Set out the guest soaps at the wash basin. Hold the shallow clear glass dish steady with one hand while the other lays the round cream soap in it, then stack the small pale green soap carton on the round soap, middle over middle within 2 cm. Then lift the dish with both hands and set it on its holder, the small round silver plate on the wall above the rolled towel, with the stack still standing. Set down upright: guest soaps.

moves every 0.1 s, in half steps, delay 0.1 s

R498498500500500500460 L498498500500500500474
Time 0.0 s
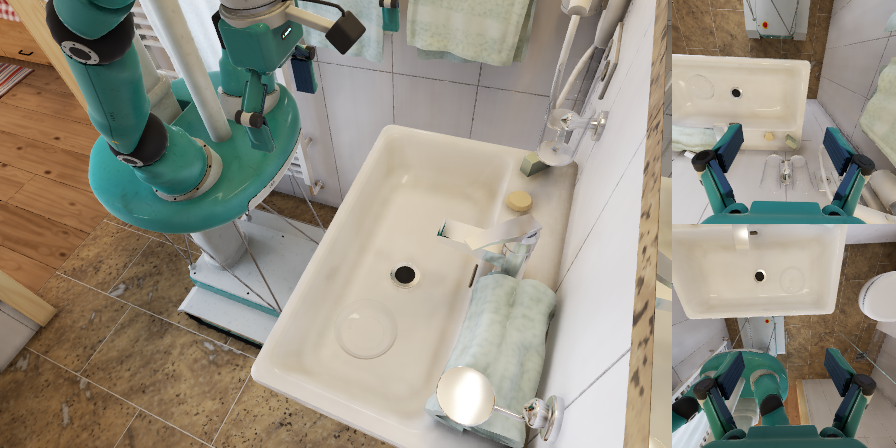C552 R474582353500600500460500408096e417559378 L514594428500600500540500592096e468562477

R498504498500500500460 L502502500498496502500
R497516493500502500460 L508510499493488503500
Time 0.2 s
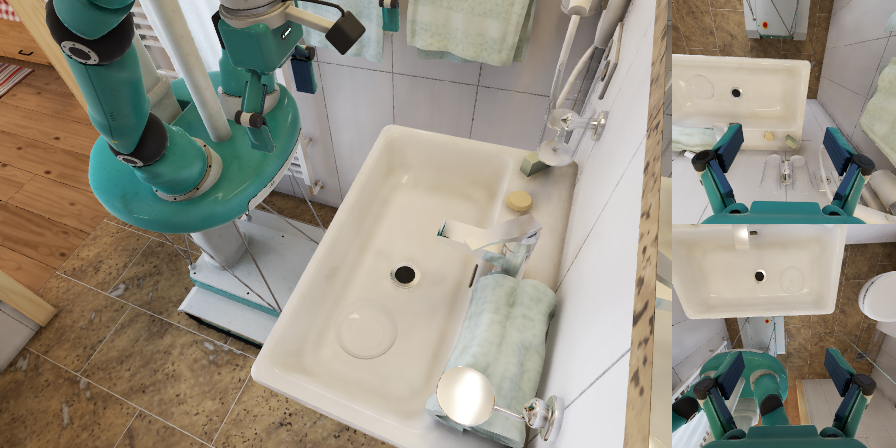C552 R474582352500600500460500408092e417559377 L514594428500600499539501592091e468562477

R499536486502504498460 L519524497487476506500
R498556479504504499460 L526540493480464509500
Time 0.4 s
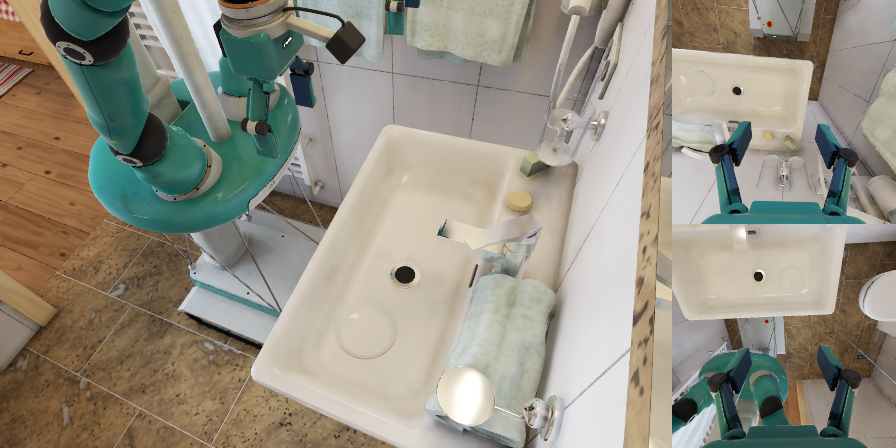C552 R474586351500600501459501409069e414558377 L516597427498600495532505595070e469562479

R497570473505506497460 L530548489475454514500
R498578469507508495468 L533550486472450517500
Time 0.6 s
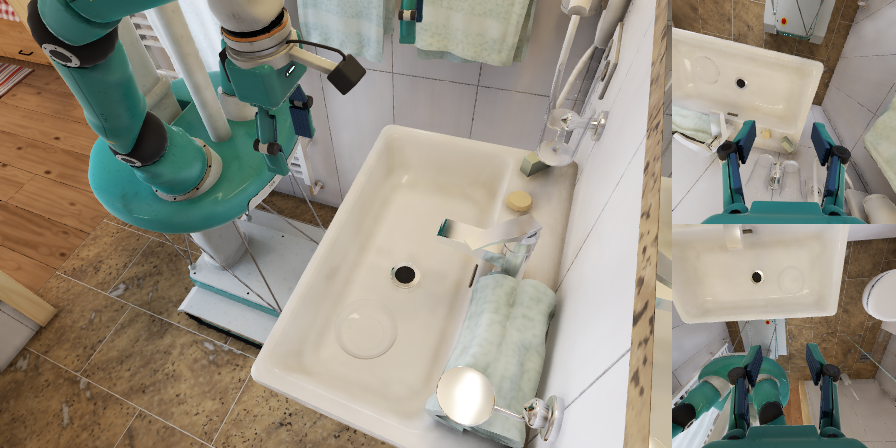C552 R474594348501600503457503410055e411558375 L519602426495599486515515598070e471562482

R498578469507508493500 L531550485472448519500
R497578471509508494500 L530550483472450519500
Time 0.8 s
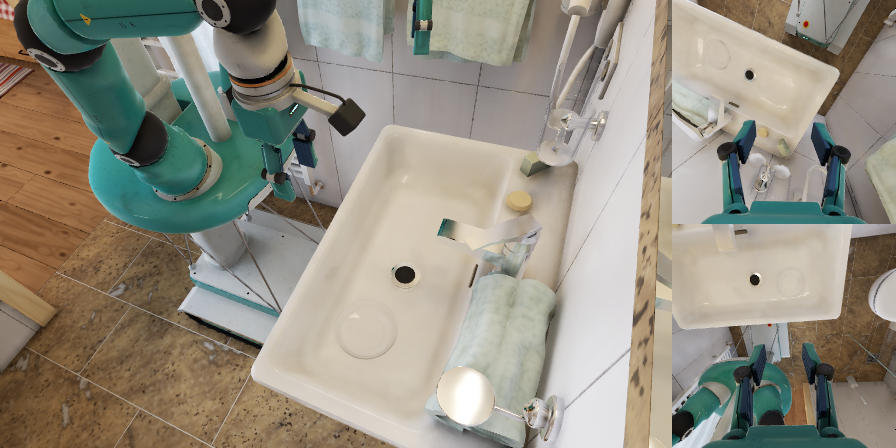C552 R474603345503600506454506411034e408558373 L522608424491596475495525597070e474563485

R495578471509510494500 L528550481472450521500
R495580471511512494500 L528548481473450524500
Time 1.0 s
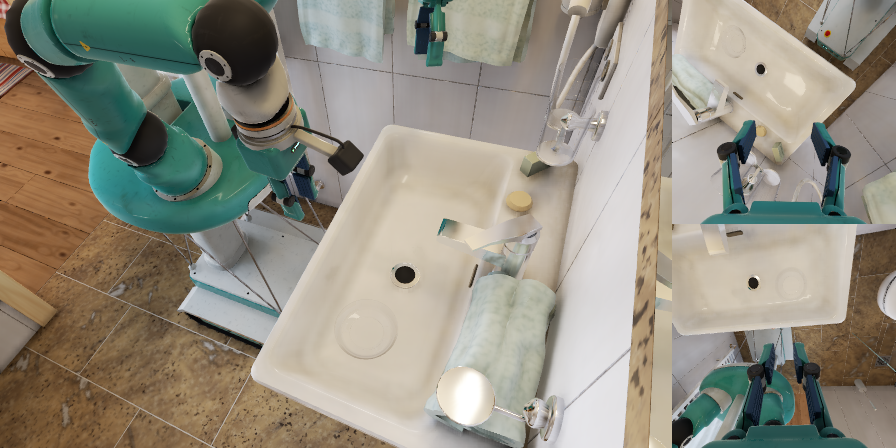C552 R473611342506599509451511413024e407559370 L525614422489593464476533591070e476564488

R495580471511512494500 L528546479475450526500
R495580471511512494500 L530546479475452528500
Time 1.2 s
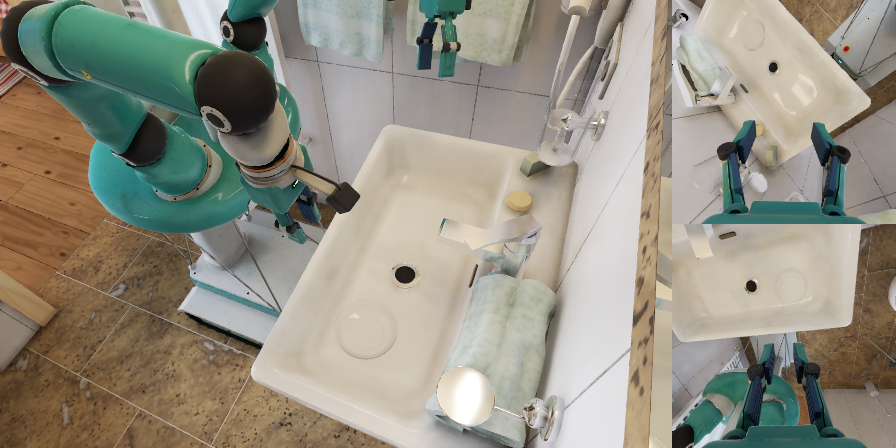C552 R473620338508599513448516416024e407560368 L529619420488588454456537582070e478565490

R495580471512514492500 L532546479475452528500
R495580471512514492500 L534546480475452528500
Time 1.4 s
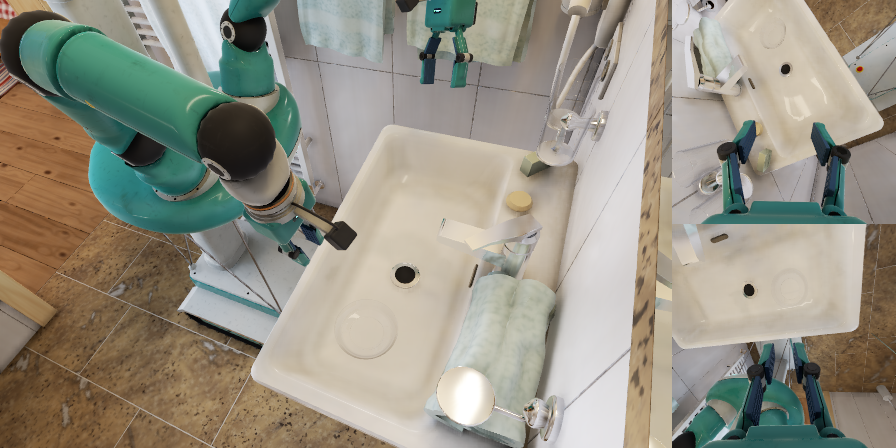C552 R473629335512598517444521420024e407562365 L532624418488582444439538569070e481567492

R493580470512514492500 L536546480475452528500
R493578470514514492500 L540548481477452528500
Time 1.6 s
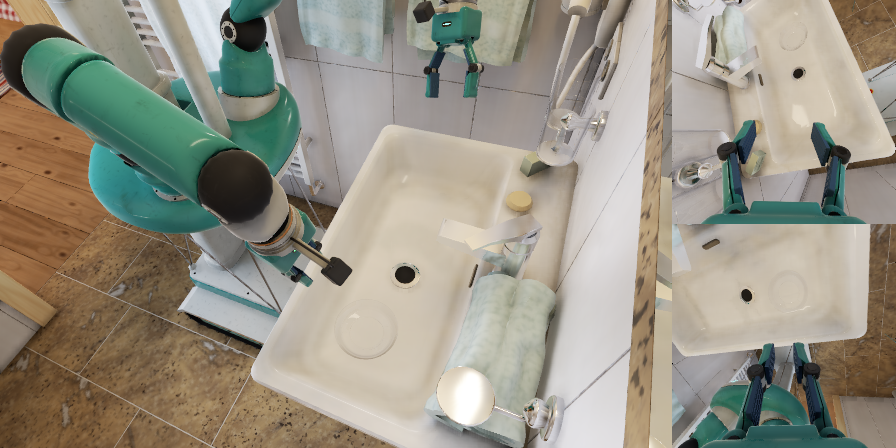C552 R472638332515597521441526424024e407565361 L536629415490575435424537553070e483570493

R493578470514514492500 L544550482477452528500
R495580471512514492500 L546552480477452528500
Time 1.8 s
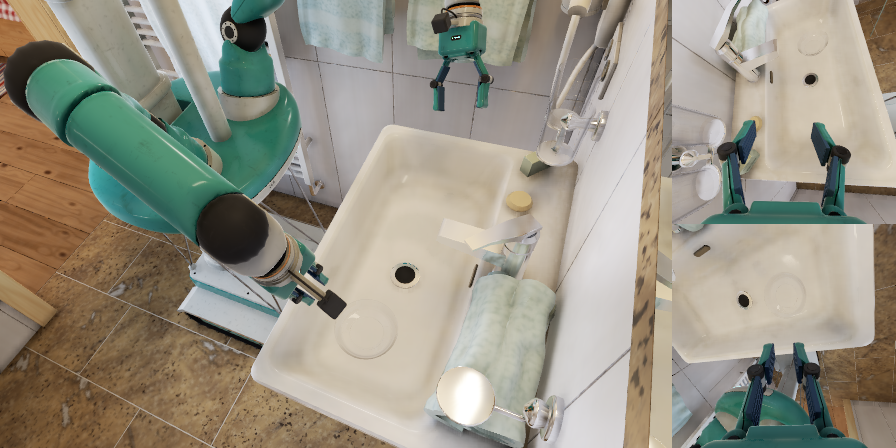C552 R472647329519595525438532428024e408568357 L541635413495569427412531536070e486573493

R495580471510514492500 L548556480479452529500
R495578471510514492500 L552560481479450527500
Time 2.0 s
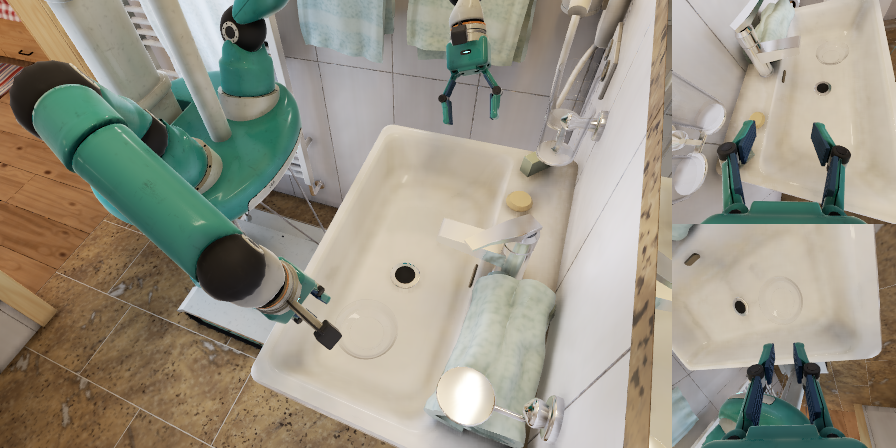C552 R471656326523593528435536433024e409572353 L546641411501563422404523517070e490577493

R495578471510512492500 L554566481479450527500
R497576473510512492500 L557570480479450525500
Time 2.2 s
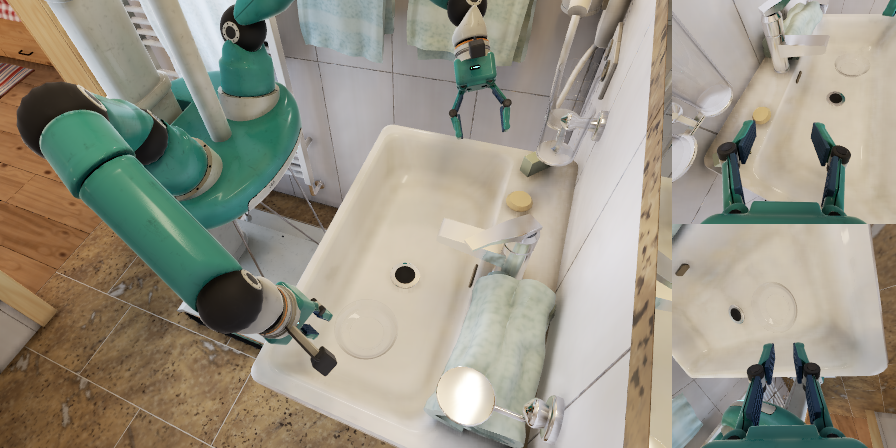C552 R471665323527591531433541438024e409577349 L552648409510557418401513498070e493581492

R501570482508510491500 L551568475484458519500
R505560493505506493500 L542558469489468514500
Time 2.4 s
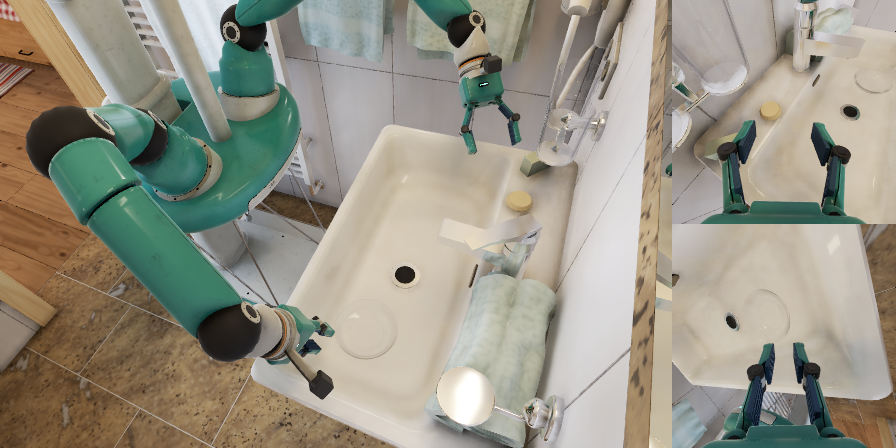C552 R471673320531589533432545442024e410582345 L558656407518553418402504481070e496587489

R506542503503504496500 L528540469493480507500
R505522505 L513520474
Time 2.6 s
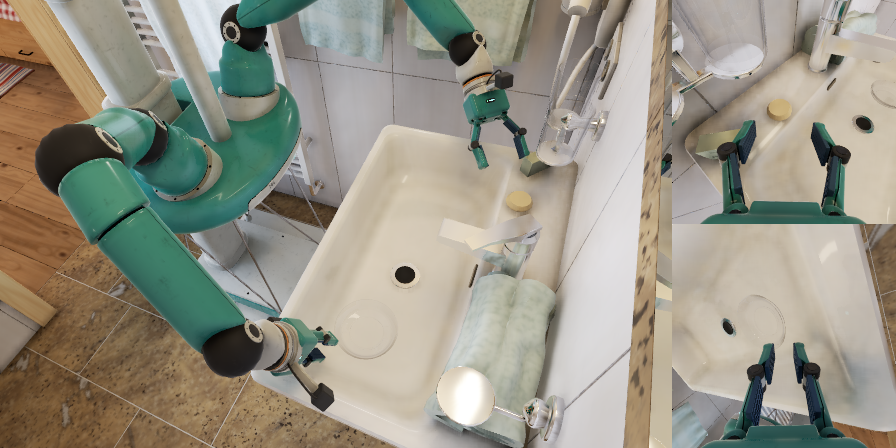C552 R472678320533588533432547443024e411585344 L561661403523552418404500473070e498591486

R503508507 L505504485498498500500
R501502504 L501500492
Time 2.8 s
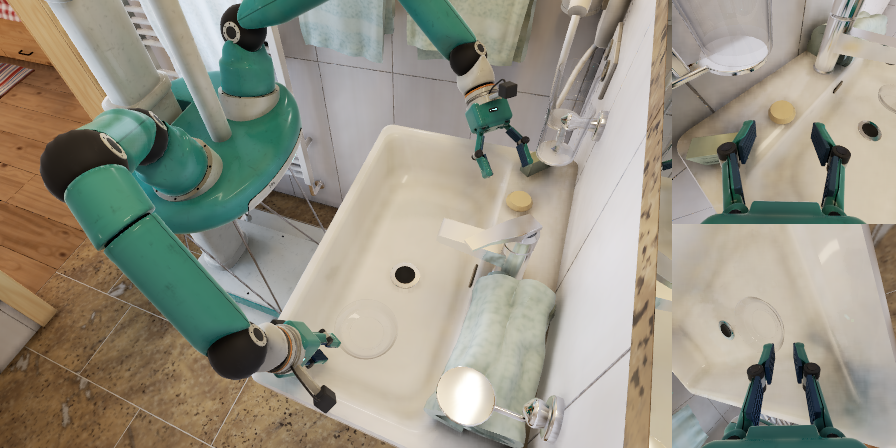C552 R472679321533588533432547444024e412586343 L562662402524552418404500472070e499593485

R500500502
L498498498
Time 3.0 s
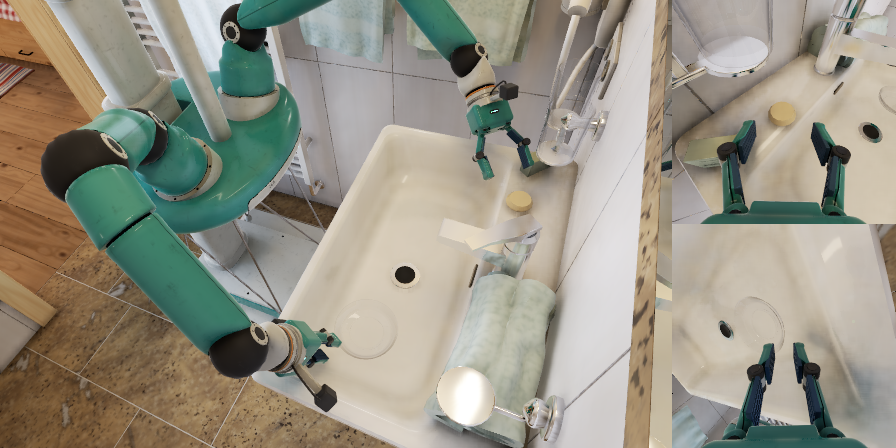C552 R473680321533588533432547443024e412586343 L562663401524551418404500472070e499593484

hold
hold
hold
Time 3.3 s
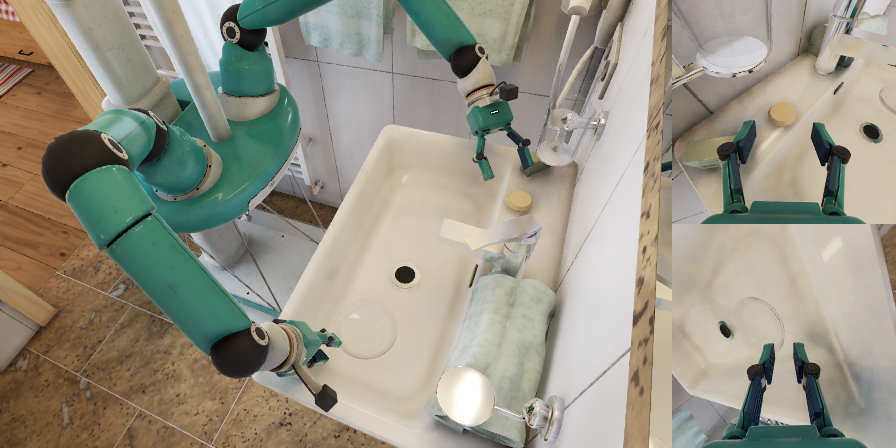C552 R473680321533588533432547443024e412586343 L562663401524551418404500472070e499593484

R500498500 L500496500
hold
R501504504 L503500494
R505514507 L506506487
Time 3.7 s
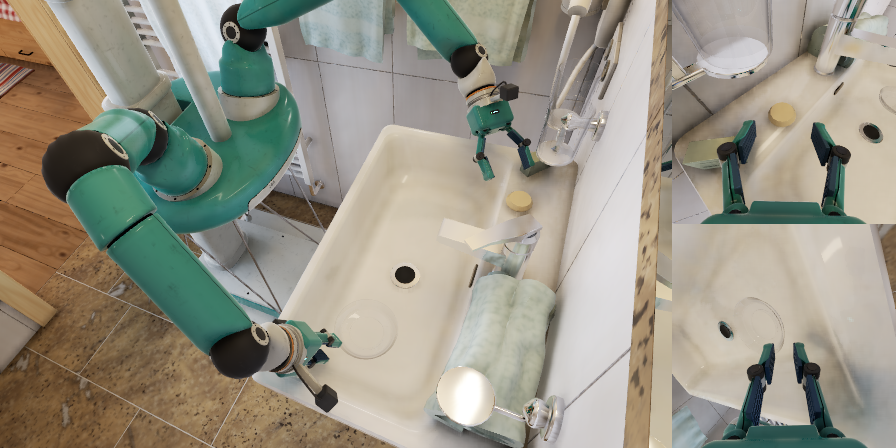C552 R473680321533588533432547443024e412586343 L562663401524551418404500472070e499594484

R510526512 L511512476
R514534515 L514518468
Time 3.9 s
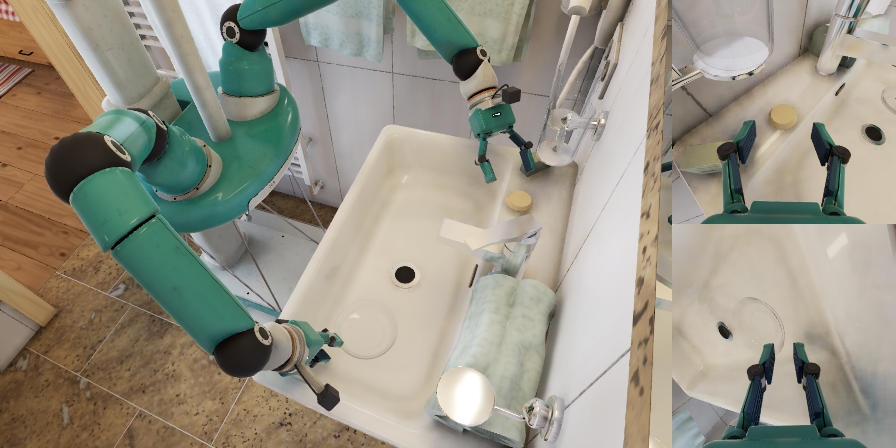C552 R474683322533588533432547443024e413588343 L563665398524551418404500472070e500596482

R514536515 L512518466
R512532512 L510518467
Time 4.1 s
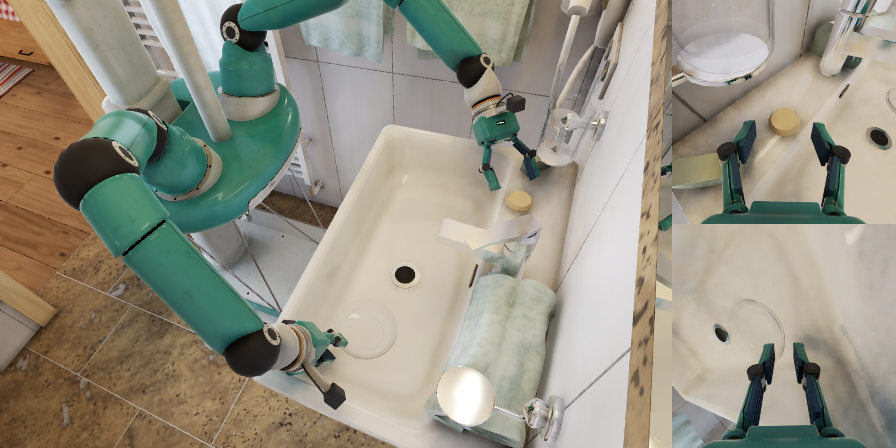C552 R476687324533588533432547443024e415590342 L565667394524552418404500472070e501600479

R508526510 L509514471
R506520509 L506510479
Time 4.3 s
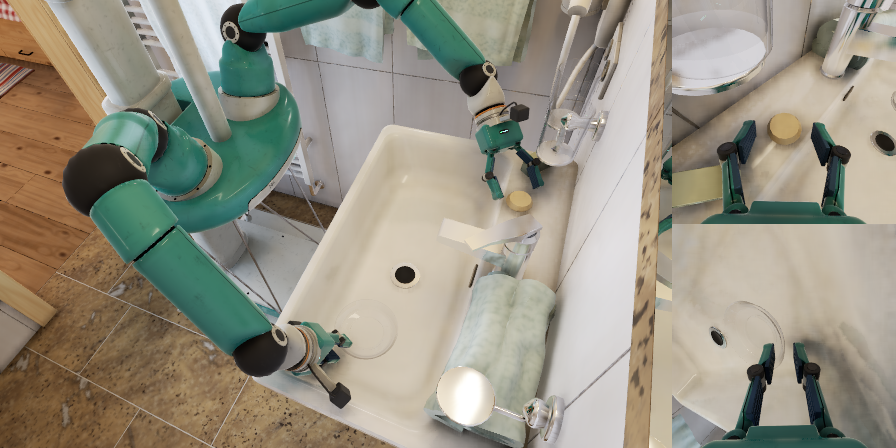C552 R477691325533588533432547443024e416592342 L566669391524552418404500472070e501604476

R505512507 L504504487
R501506504 L501500492
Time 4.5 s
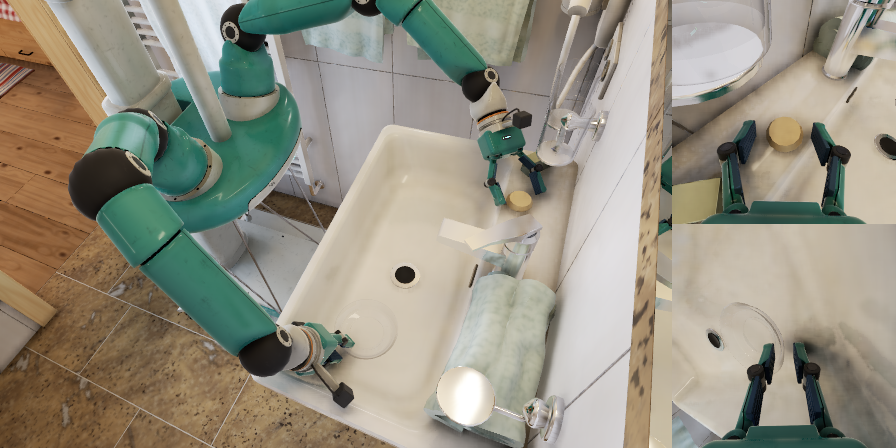C552 R477692326533588533432547443024e417593342 L567670389524551418404500472070e501606475

hold
hold
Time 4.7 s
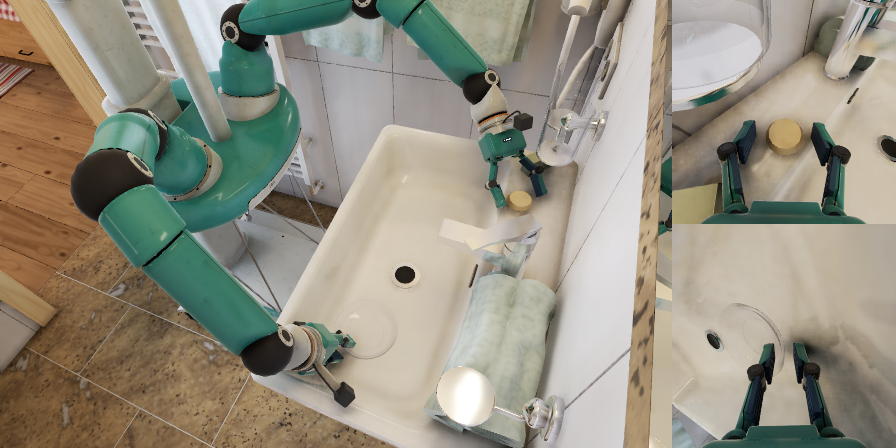C552 R477693326533588533432547443024e417593341 L567670389524551418404500472070e501606474

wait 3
L500494502
hold
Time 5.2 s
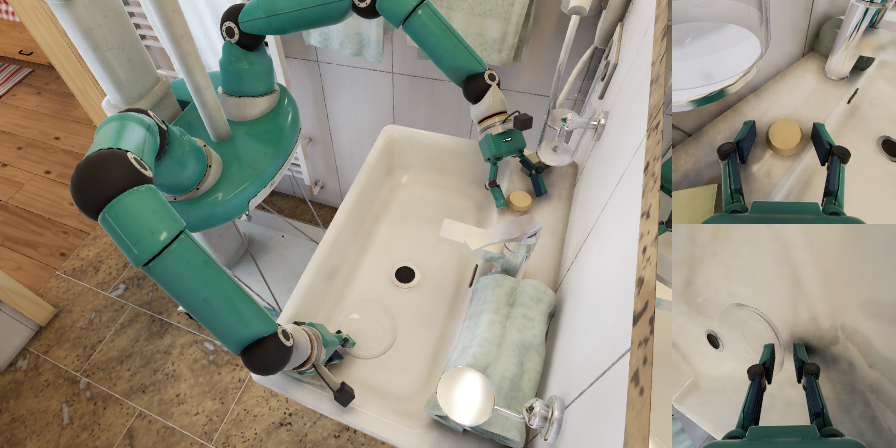C552 R477693326533588533432547443024e417593342 L567670389524551418404500472070e501606475

hold
R500498502500500500476 L498496500500500498475
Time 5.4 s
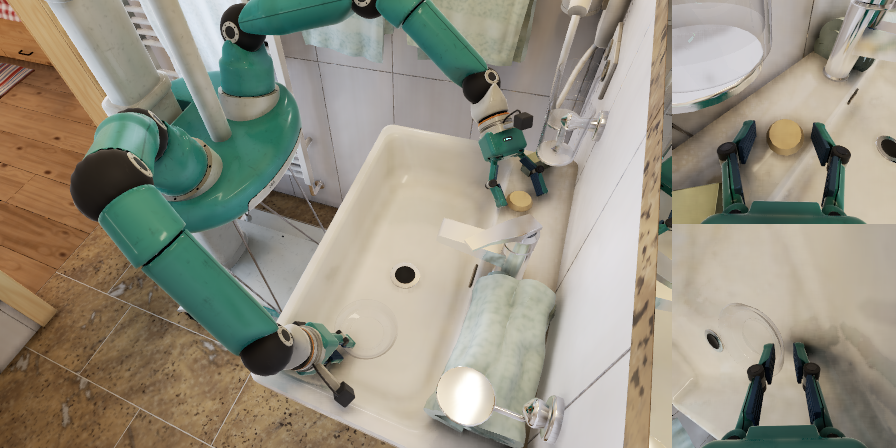C552 R477693326533588533432547443024e417593342 L567670389524551418404500472070e501606475

hold
hold
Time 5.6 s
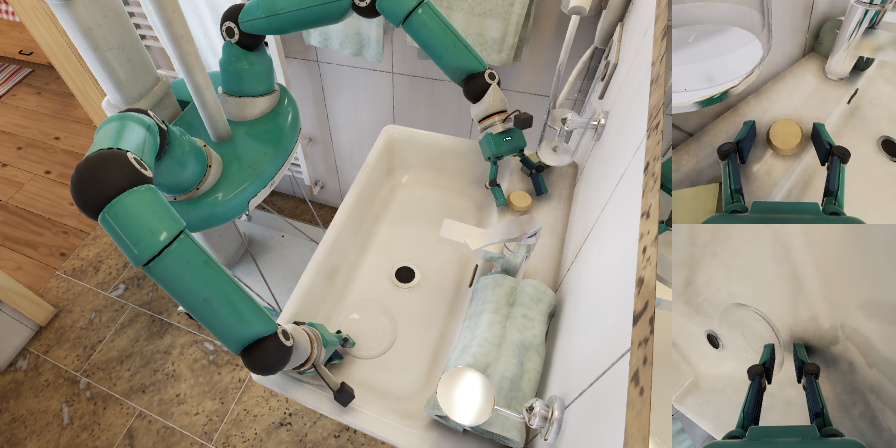C552 R477693326533588533432547443024e417593342 L567670389524551418404501472070e501605475

hold
hold
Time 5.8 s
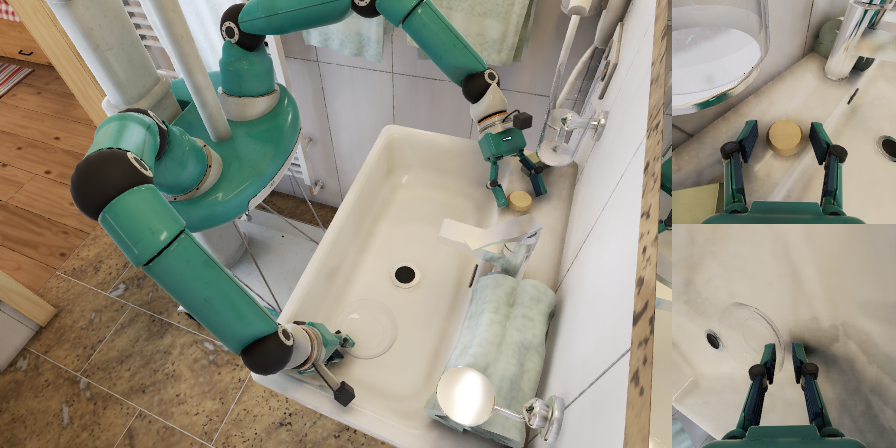C552 R477693326533588533432547443011e417593342 L567670389524551418404501472055e501605475

hold
hold
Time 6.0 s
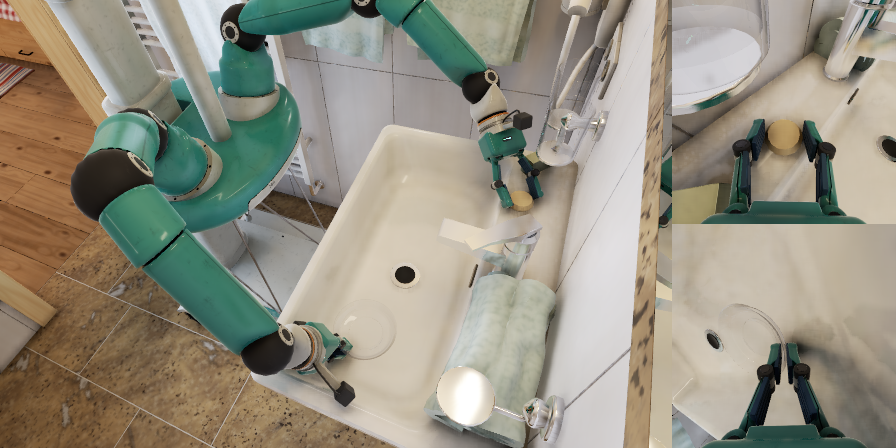C552 R477693326533588533432547443006e417593342 L567670389524551418404501472049e501605475

R502498498500498500500 L498494502500500500495
R508498499 L497490506
